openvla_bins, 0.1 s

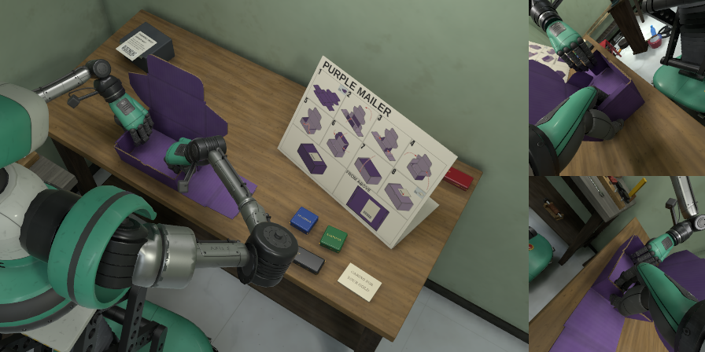R -205 -9 1490, 11 41 91, -89 -36 27, 1, tips 17 41 122, 21 58 125, 4 57 123, -13 53 121, -28 57 109. L -363 -102 1591, 1 54 84, -73 -57 37, 4, tips 15 -40 123, 21 -60 124, 4 -58 123, -12 -55 121, -27 -58 109. Base. Camera 2103, 0 -54 -84

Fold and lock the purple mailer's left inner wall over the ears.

128 127 126 128 128 128 38 128 124 129 128 130 128 128 130 128 128 131 128 128 131 128 128 128 128 128 128 128 0 128 128 128 128 128 128 128 128 128 128 128 128 128 128 128 128 128 128
